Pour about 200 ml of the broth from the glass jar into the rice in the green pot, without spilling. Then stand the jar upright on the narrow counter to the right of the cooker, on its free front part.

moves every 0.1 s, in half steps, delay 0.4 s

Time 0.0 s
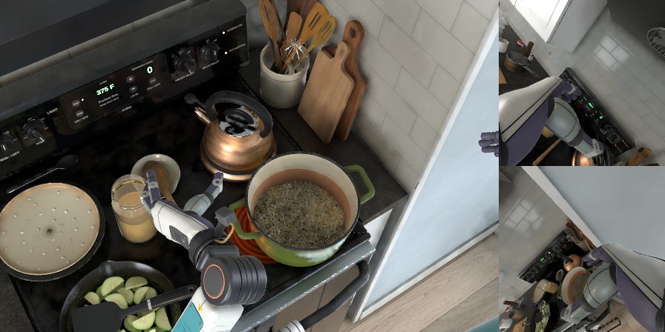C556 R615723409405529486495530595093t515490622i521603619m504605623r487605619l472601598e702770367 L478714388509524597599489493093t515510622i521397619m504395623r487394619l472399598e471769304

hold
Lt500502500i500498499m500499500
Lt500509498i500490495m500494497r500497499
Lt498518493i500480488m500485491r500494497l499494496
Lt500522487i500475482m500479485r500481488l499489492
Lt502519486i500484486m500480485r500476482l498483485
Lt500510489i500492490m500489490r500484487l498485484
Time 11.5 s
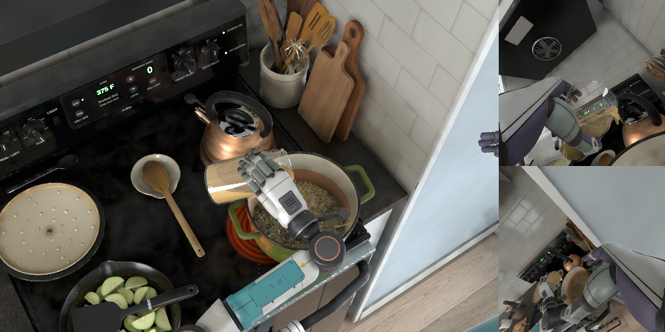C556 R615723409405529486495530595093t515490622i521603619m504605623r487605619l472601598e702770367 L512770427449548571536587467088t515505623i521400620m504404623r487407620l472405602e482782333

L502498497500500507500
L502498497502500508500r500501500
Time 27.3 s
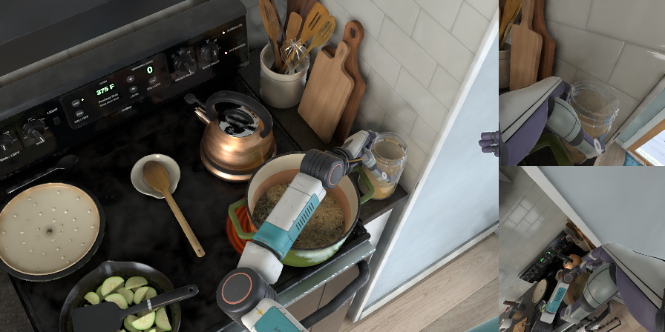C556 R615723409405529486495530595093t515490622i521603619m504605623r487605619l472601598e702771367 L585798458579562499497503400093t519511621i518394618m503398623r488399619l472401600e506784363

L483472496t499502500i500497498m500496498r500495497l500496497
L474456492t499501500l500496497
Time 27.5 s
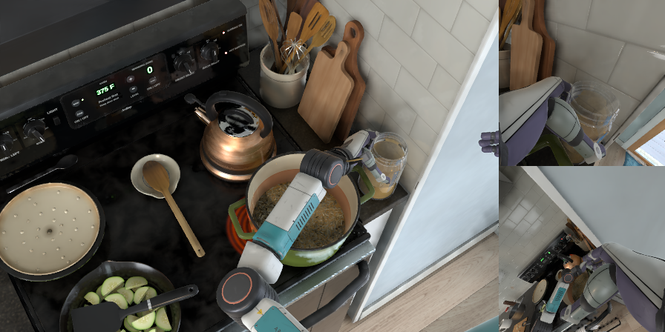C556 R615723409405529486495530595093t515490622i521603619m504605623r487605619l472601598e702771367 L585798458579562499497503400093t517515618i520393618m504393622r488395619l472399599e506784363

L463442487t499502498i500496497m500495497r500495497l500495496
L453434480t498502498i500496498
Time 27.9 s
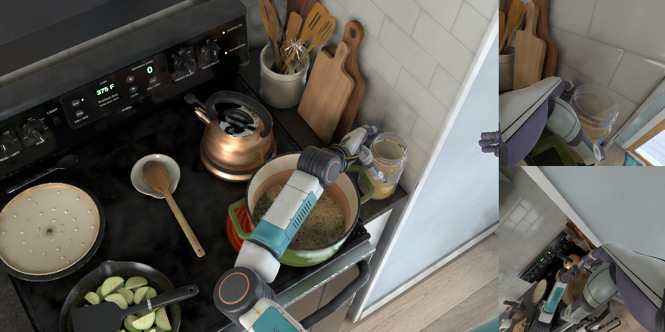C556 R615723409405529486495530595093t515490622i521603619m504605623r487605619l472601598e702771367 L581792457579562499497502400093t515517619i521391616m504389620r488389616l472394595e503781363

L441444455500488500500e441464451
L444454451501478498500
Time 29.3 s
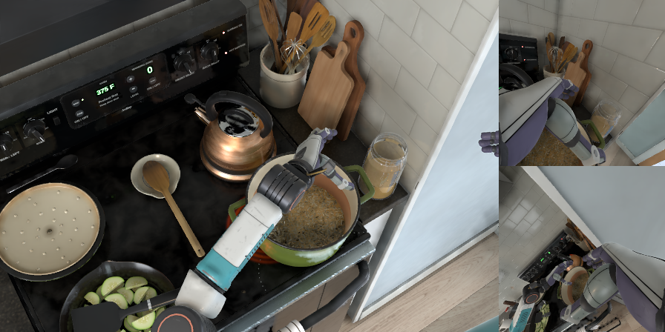C556 R615723409405529486495530595093t515490622i521603619m504605623r487605619l472601598e702770366 L554769436577561518521503402093t515519617i521387614m504386617r487386614l472390593e478765338

hold
hold
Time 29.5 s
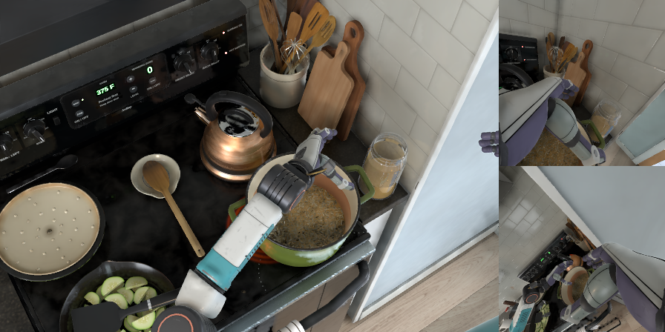C556 R615723409405529486495530595093t515490622i521603619m504605623r487605619l472601598e702770366 L554768436577561518521503402093t515519617i521387614m504386617r487386614l472390593e478765338

hold
hold
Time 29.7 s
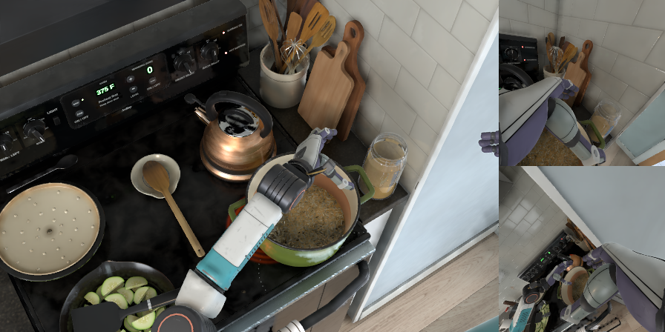C556 R615723409405529486495530595093t515490622i521603619m504605623r487605619l472601598e702770366 L554768437577561518521503402093t515519617i521387614m504386617r487386614l472390593e478766338

hold
hold
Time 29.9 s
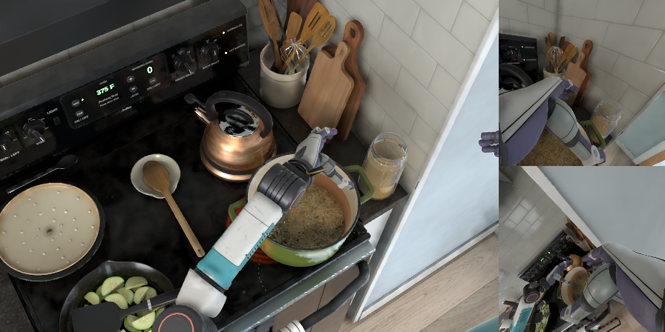C556 R615723409405529486495530595093t515490622i521603619m504605623r487605619l472601598e702770366 L554769437577561518521503402093t515519617i521387614m504386617r487386614l472390593e478766338

hold
hold
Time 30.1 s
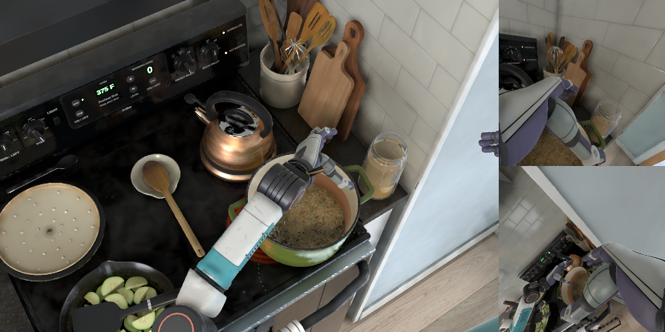C556 R615723409405529486495530595093t515490622i521603619m504605623r487605619l472601598e702770366 L554769437577561518521503402093t515519617i521387614m504386617r487386614l472390593e478766338

hold
hold
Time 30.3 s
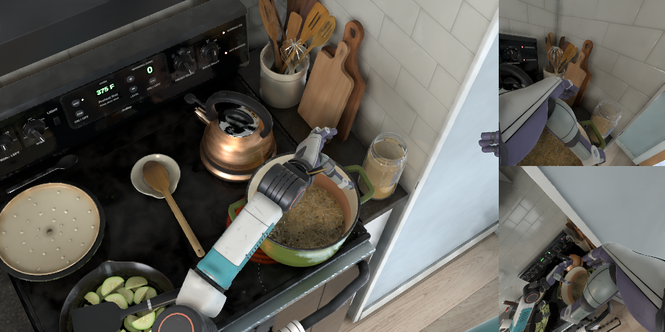C556 R615723409405529486495530595093t515490622i521603619m504605623r487605619l472601598e702770366 L554769437577561518521503402093t515519617i521387614m504386617r487386614l472390593e478766338

hold
hold
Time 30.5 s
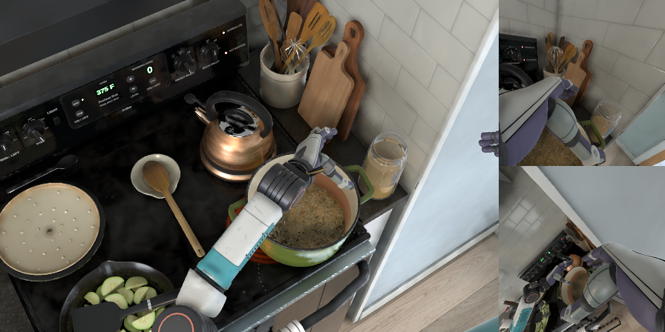C556 R615723409405529486495530595093t515490622i521603619m504605623r487605619l472601598e702770366 L554769437577561518521503402093t515519617i521387614m504386617r487386614l472390593e478766338

hold
hold
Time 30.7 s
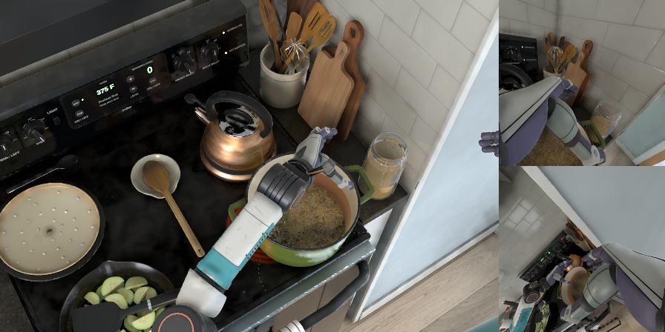C556 R615723409405529486495530595093t515490622i521603619m504605623r487605619l472601598e702770366 L554769437577561518521503402093t515519617i521387614m504386617r487386614l472390593e478766338

hold
hold
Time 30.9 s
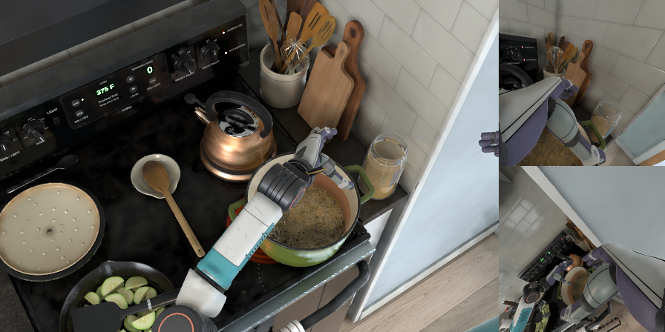C556 R615723409405529486495530595093t515490622i521603619m504605623r487605619l472601598e702770366 L554769437577561518521503402093t515519617i521387614m504386617r487386614l472390593e478766338

hold
hold
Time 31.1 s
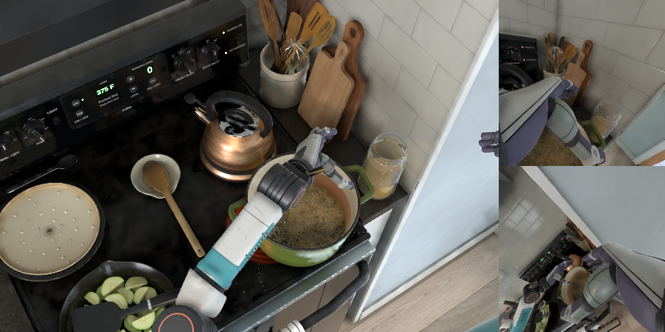C556 R615723409405529486495530595093t515490622i521603619m504605623r487605619l472601598e702770366 L554769437577561518521503402093t515519617i521387614m504386617r487386614l472390593e478766338

done
